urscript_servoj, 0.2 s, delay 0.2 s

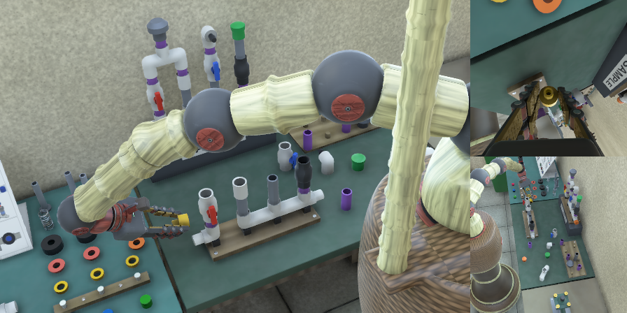R joints -61 76 21 37 -33 86 1, 461 467 90, 22 -73 -65, 91 -7 40, 33. Torso joints 411. Base. Camera -493 565 1087, 73 -21 -65, -34 -94 -9
servoj([-1.0672, 1.3230, 0.3722, 0.6405, -0.5825, 1.5029, 0.0098])
rq_move(192)
set_torso([0.411])
set_base([0.000, 0.000, 0.0000])

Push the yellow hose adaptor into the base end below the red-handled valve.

servoj([-1.1163, 1.4979, 0.2733, 0.5355, -0.5356, 1.5976, -0.1608])
rq_move(253)
